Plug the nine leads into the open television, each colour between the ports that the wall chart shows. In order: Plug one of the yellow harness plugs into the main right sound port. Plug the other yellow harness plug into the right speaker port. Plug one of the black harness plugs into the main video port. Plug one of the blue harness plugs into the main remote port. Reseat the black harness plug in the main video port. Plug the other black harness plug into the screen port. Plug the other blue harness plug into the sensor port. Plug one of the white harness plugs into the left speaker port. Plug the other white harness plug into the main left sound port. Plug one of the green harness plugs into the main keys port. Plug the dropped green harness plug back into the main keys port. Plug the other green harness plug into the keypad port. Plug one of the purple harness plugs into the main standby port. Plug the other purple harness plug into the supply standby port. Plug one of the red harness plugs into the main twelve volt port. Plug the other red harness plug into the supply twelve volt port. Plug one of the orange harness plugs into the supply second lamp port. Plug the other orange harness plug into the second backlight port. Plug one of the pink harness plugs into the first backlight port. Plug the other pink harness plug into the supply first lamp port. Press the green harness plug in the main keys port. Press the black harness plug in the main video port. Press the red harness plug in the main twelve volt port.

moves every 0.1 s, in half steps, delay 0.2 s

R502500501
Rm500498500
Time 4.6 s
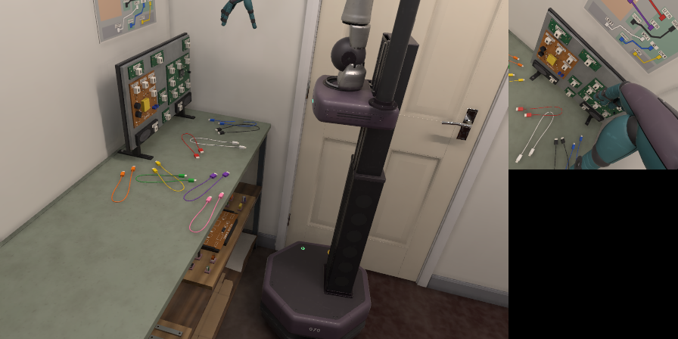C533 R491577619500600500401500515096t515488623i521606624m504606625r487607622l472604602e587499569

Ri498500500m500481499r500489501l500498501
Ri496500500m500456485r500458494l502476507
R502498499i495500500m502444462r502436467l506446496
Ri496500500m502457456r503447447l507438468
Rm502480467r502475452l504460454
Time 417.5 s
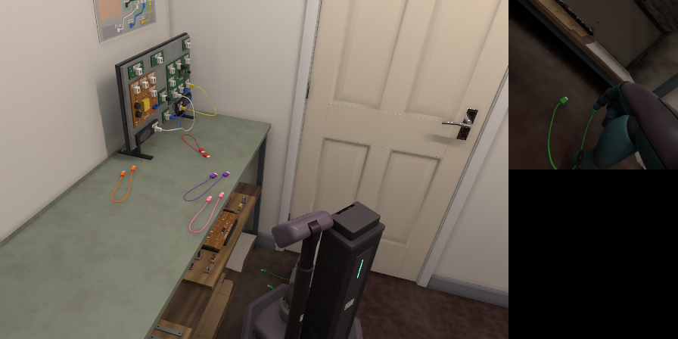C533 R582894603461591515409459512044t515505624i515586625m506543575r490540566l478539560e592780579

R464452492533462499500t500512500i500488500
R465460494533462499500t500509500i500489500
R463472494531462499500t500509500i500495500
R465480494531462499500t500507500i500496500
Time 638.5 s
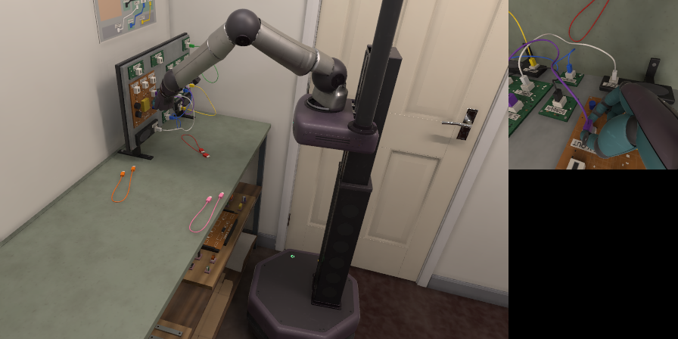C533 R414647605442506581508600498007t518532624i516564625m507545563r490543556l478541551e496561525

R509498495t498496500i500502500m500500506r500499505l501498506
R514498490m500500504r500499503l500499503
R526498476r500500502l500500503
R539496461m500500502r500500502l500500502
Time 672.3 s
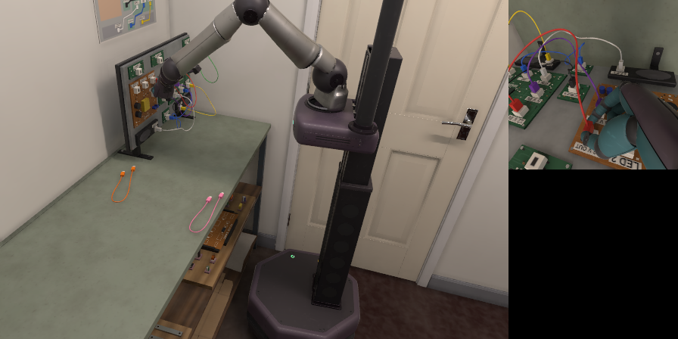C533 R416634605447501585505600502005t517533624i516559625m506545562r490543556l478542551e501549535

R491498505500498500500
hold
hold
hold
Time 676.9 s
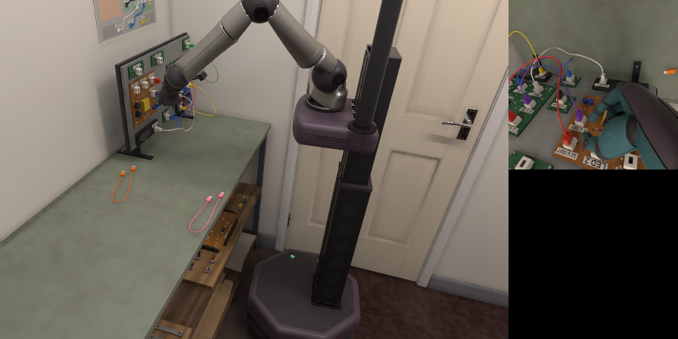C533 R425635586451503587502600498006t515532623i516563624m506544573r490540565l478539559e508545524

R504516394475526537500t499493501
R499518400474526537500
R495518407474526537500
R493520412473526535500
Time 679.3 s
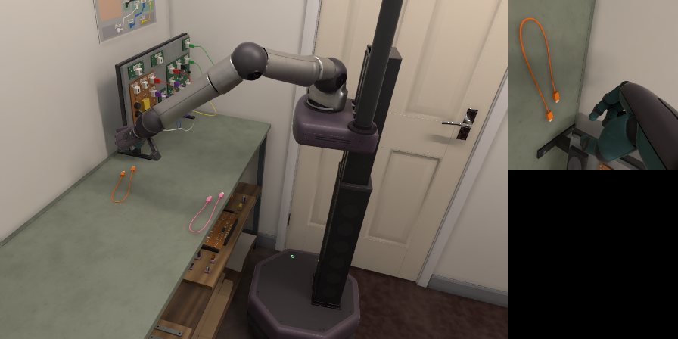C533 R400676541492569572404515475013t515527624i515567625m506543575r490540566l478539560e501580503

R446582537465516521500
R452580523472512517500
R466562510
R482536501492502507500
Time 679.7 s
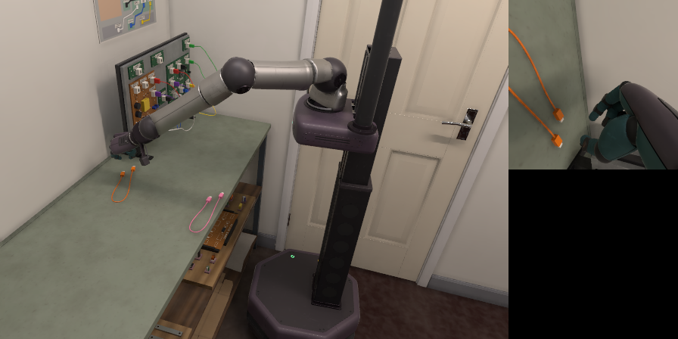C533 R391689546489581558401499483013t515527624i515567625m506543575r490540566l478539560e494593510

R494514500497500503500
hold
hold
hold
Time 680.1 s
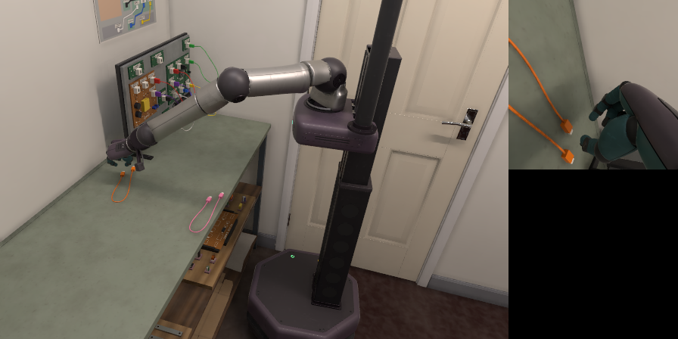C533 R388694546488583555401496484013t515527624i515567625m506543575r490540566l478539560e492598512

R502510499511504501500
R503520497521508502500
R502530491532510503500
R501532489537510504500
R501534489537510504500
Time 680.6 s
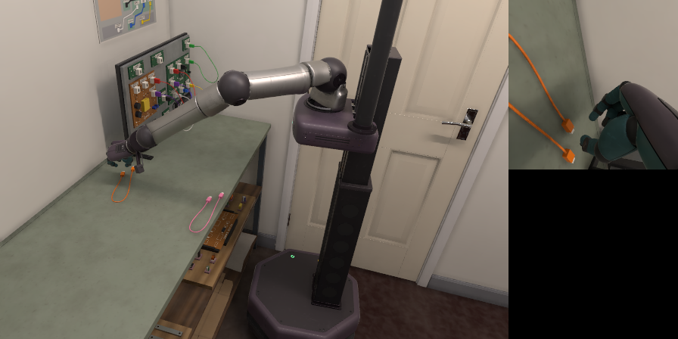C533 R388696546489579560401497486013t515527624i515567625m506543575r490540566l478539560e494606510

R502534491535510504500
R503534495526508503500
R504532499t500505500i500496500
R504524501
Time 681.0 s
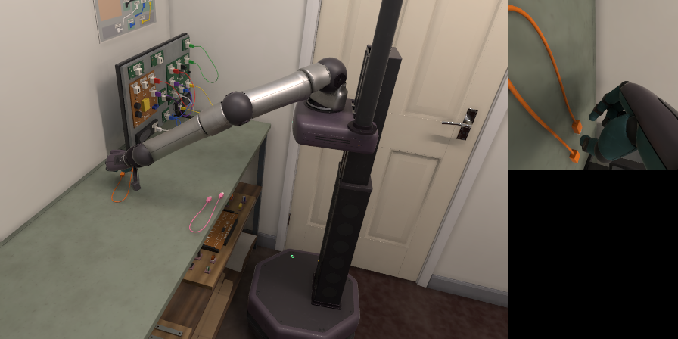C533 R388701545492565575400497491013t515527624i515567625m506543575r490540566l478539560e496621511

R504514501i500496500
Rt500503500i500496500
Rt501504500i500496500
Ri501495500
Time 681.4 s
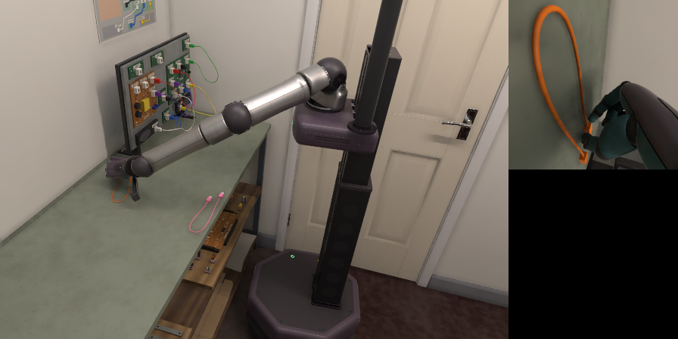C533 R388705545493562578400497493007t514531624i515563625m506543575r490540566l478539560e496625514

Rt501504500i501494500
Rt501504500i501493499
R503500503t501504500i501492499
R505494503t501501500i501495499
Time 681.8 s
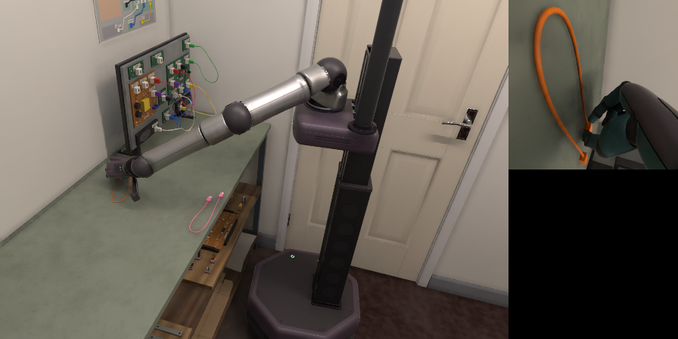C533 R388705544492562578400497493003t514535624i515561626m506543575r490540566l478539560e496625514

R505486503t501505498i501491497m500500499r500500499l501500499
R505472503t502510496i502487495m500500497r500500497l501500497
R502458501t501510497i501491497
R502464501t501507498i501495499m500500497r500500497
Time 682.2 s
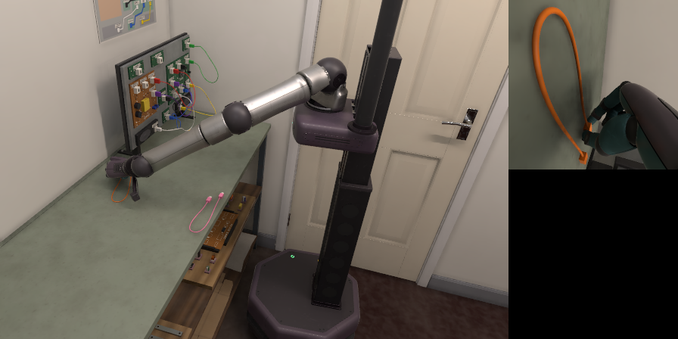C533 R388704545493562578400497493002t514534625i516558626m506543574r490540565l479539559e496624512

Rm500500497r500500497l501500498
Rm500500497l500500498
R502496501m500500497r500501498l500501498
hold
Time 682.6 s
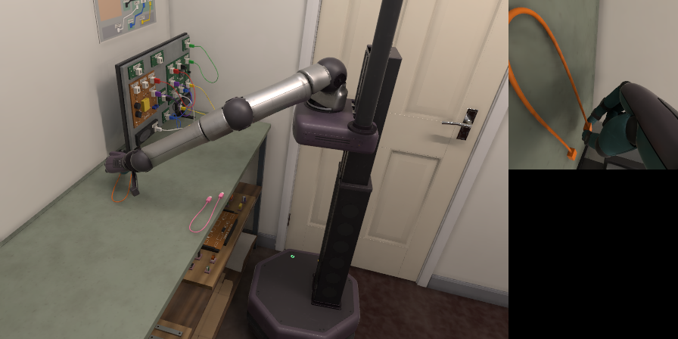C533 R388699545493562578400497493001t515535624i516559626m506544570r490540562l479539556e496620510

Rm500500498r500501499l500501499
hold
R505494503t501507498i501492497r500501499
R511474507502500499500t502512496i502488495m500501498r500501498l500501499
R519446513505498496500i502487495m500500497l500501498
R530412518509496489500t502513496m500500497r500501498
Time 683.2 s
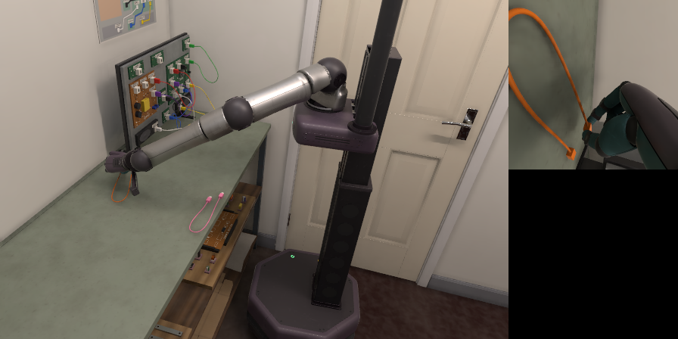C533 R389699545493562578400497493001t515535624i516558626m507544567r490541560l478540554e496619509

R544390520516494483500m500500497r500501498l500501498
R552376520518492478500
R558374518521490473500m500501499r499501498
R558372520522490470500t502515495i502485495
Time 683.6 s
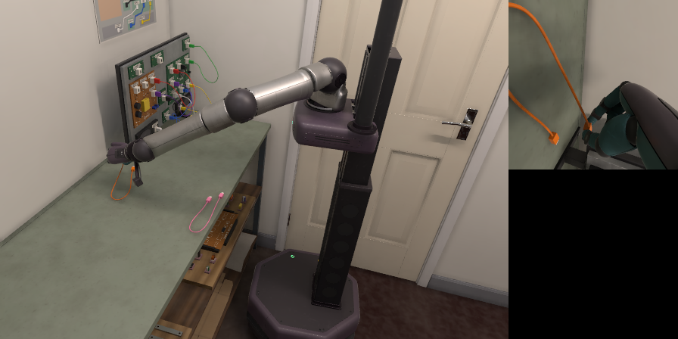C533 R393685547494558581401504490001t515535624i516558625m507544564r490542557l478542552e500603501

R561372522522490470500t502518494i503483494
R561372523522490468500t502521492i503480492
R561374523522488468500t503523491i504477490
R562374525523488466500t503525489i505475488
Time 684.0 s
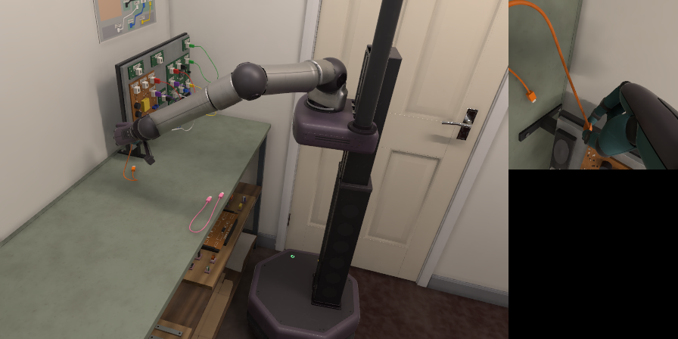C533 R402665551497548588403521486001t515536624i516558626m507545563r489543556l478542551e505582497

R562374525525486465500t504526489i505474488
R562376527525484463500
R561380530524484462500
R560388532524482462500
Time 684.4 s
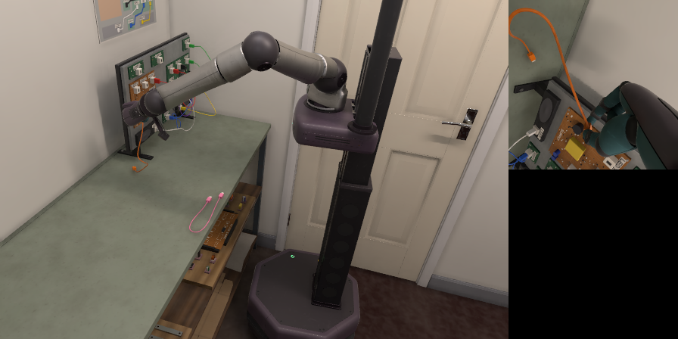C533 R412644554498537593410540482000t514536624i516558626m507545563r489543556l478542551e512562500

R555396531522482460500
R551406533522480460500e542420542
R548414534522480460500t504523490i504477490
R544426535522478460500t504522491i504478491
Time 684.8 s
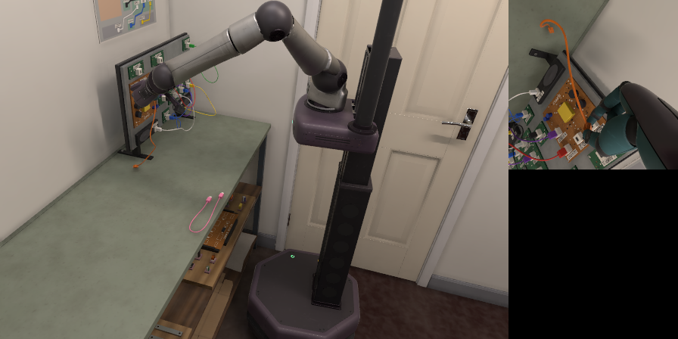C533 R421626559495525597423561480000t514536624i516558626m507545563r489543556l478542551e519546507

R540438536520476463500t503514495i502486495m500500499l500500499
R534452538518474463500t502511496i502488496
R528466540518474463500
R522480539518472463500l501500500
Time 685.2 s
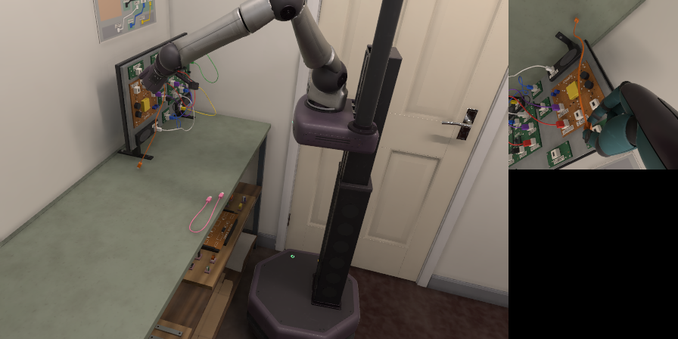C533 R427614564486516598441578479001t515536624i516559626m507545563r489543556l478542551e524536514

R516496541518472463500
R508510541517470466500
R501526546517468468500
R492544548516466470500
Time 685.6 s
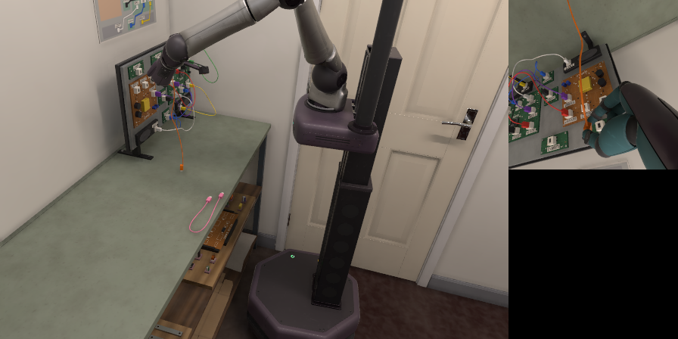C533 R430611570474510596462590480001t515536624i516558626m507545562r489543556l478542550e525532519

R483558549516466470500
R475572549517468472500
R470578547515468475500
R467578543515472479500
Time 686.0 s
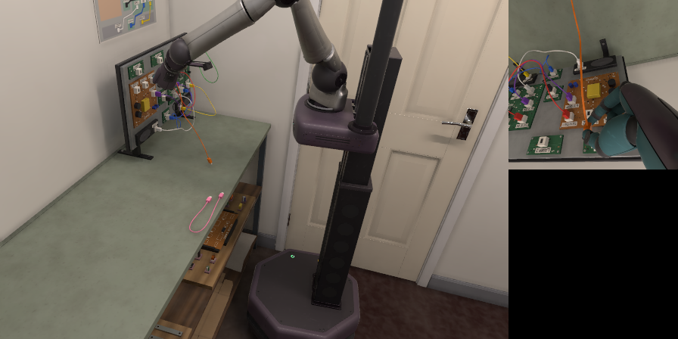C533 R427618578458507590482597484001t515536624i516558626m507545562r489543556l478542550e520535522

R466574541512476484500t502515495i503484494m500500501
R467564537509480489500t501513496i502487495
R469550534508484491500t501512497i502487496
R471524529t502512496
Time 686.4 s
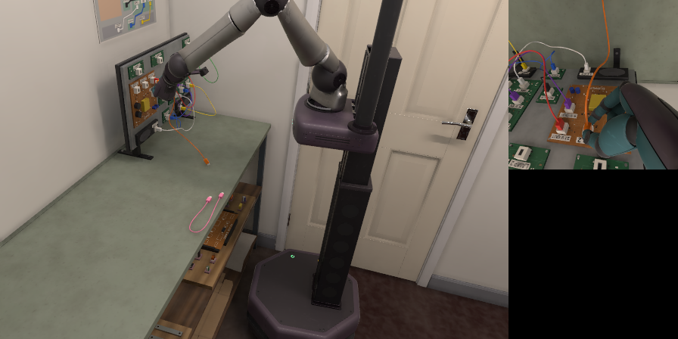C533 R421630584446506584495599490001t515536624i516558626m507545563r489543556l478542550e511543523

R477502528
R485492519
R493492512500498500500
hold
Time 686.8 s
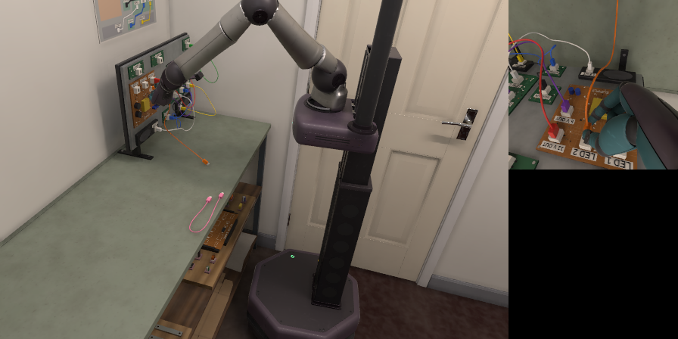C533 R416635589441505581499600493001t515536624i516559626m507545563r489543556l478542550e507546526

hold
hold
hold
R499496504501498498500
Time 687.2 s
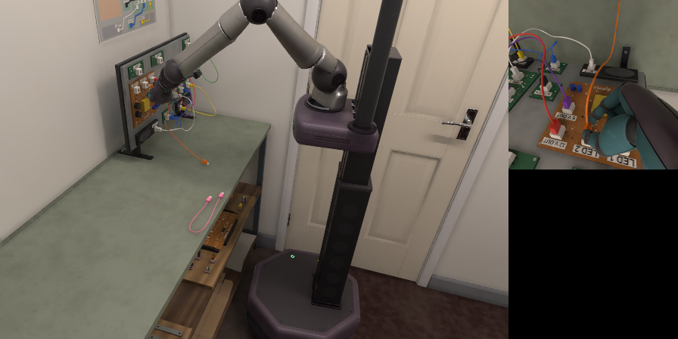C533 R415634589441505580499600493001t515536624i516559626m507545563r489543556l478542550e506546526

R495496504503498497500
R491496505
R491498505
R493498504
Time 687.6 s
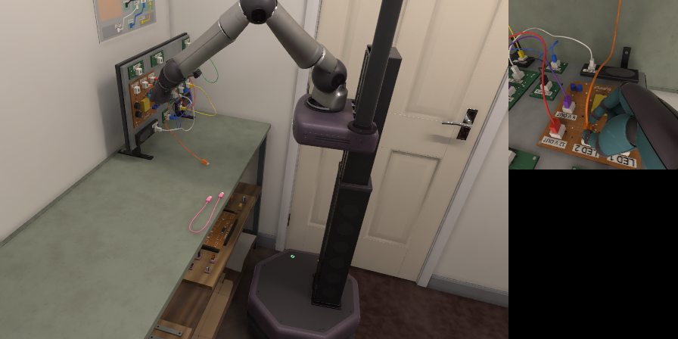C533 R414634590440505580500600494001t515536624i516559626m507545563r489543556l478542550e506546527

R495498504
R495498504501500498500
R493496504
R492496507503500495500t500511496i502486495
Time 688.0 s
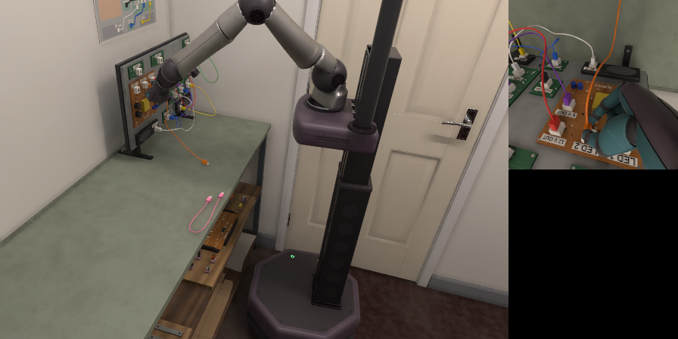C533 R413634590440505580501600495001t515536624i516559626m507545563r489543556l478542550e505546528

R490496509503498495500t500514496i503483494
R488496510502498493500t500516494i504481492
R486496508t500519493i504478491
Rt500521492i504476489
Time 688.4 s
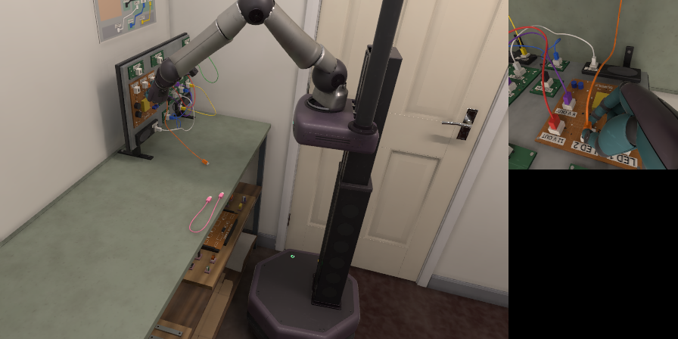C533 R412634590440505580503600496000t516537624i516559626m507545563r489543556l478542550e504547530

Rt500523490i503473487
R490496509500500500500t500524490i503472487
hold
hold
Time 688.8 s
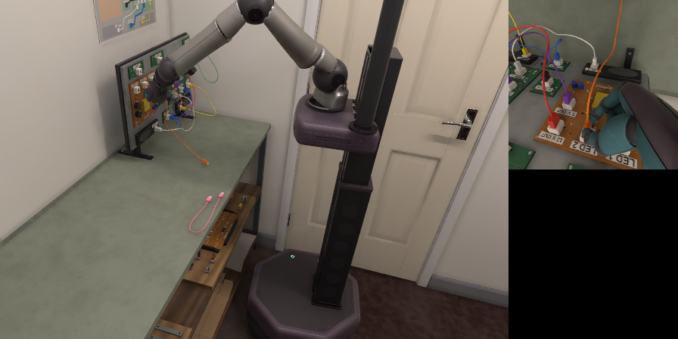C533 R411634590440506580505600496000t516537623i516559626m507545563r489543556l478542550e504547531

hold
hold
R492498509501498502500
R490498507
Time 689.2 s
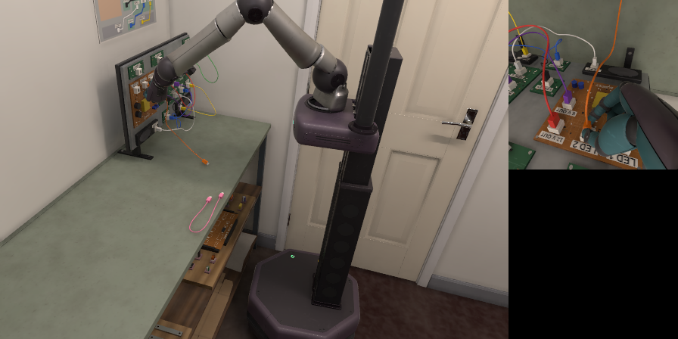C533 R411634590440507580506600496000t516537624i517559626m507545563r489543556l478542550e504547531

R488498508
R486496508
hold
R486498510
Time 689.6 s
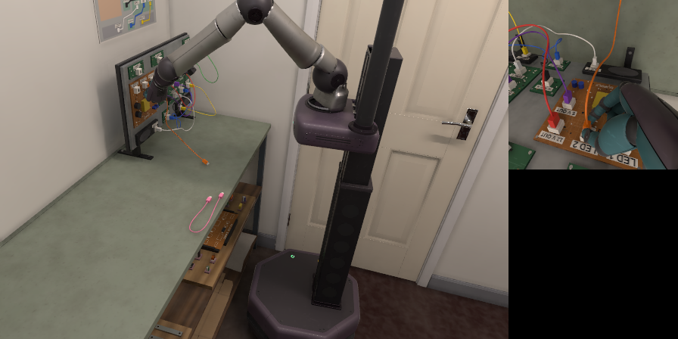C533 R411634590440506580505600496000t516537624i518559626m507545563r489543556l478542550e503547531

hold
hold
hold
R497498505
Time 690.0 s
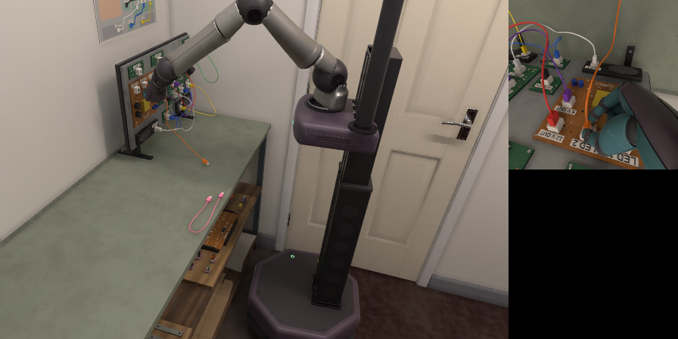C533 R410634591440506580505600496000t516537624i518558626m507545563r489543556l478542550e503548531

R503498503
R505498503
Rt501518493i502479491
R501496504t500507498i500493498
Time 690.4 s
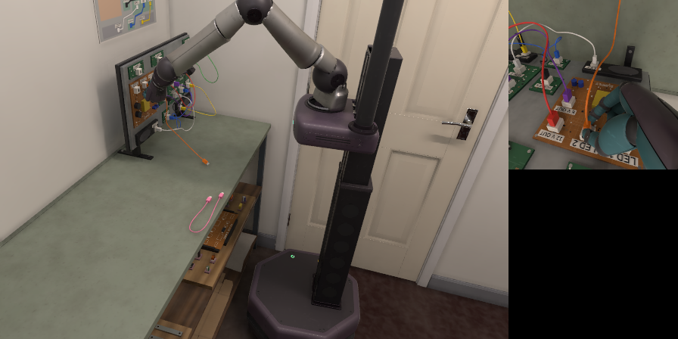C533 R410634591440506580505600496000t516537624i517558626m507545563r489543556l478542550e503547531

R499496502t500499500i500501500
Rt501497500i501503500
R499498502500500500500t501495500i501504500
Rt500490500i499507499m500498503r500498504l500498503
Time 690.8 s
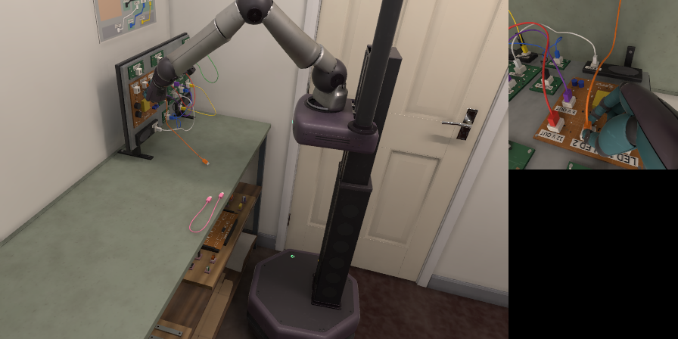C533 R410633591440506579505600496003t516535624i517561626m507545563r489543556l478542550e503547531

R504498501t499493500m500500506r500499504
R509498495i498504499m500500506r500498507l501498506
R516498489i499500500m500500506r500500504l501499503
R528496475m500500502l501498503
